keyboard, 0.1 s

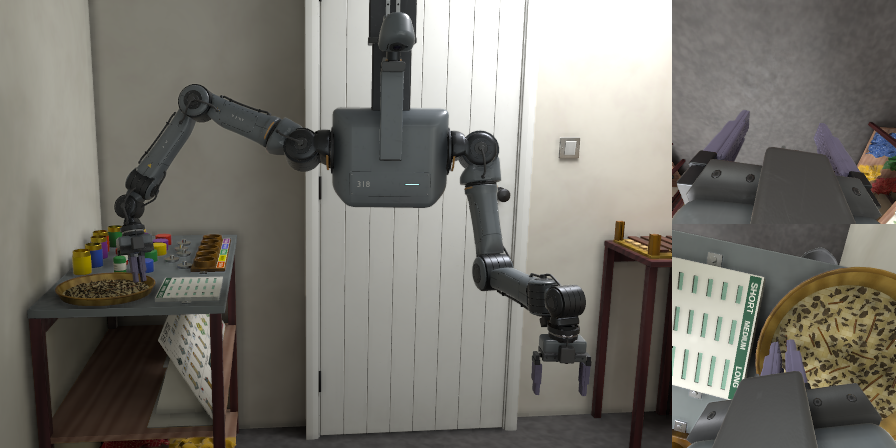R -563 545 1968, 17 94 -30, -87 1 -49, 10. L 515 676 1516, 0 100 0, -100 0 4, 94. Base. Camera 1439, 0 19 98, 100 -1 0

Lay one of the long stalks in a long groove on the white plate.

R> f2
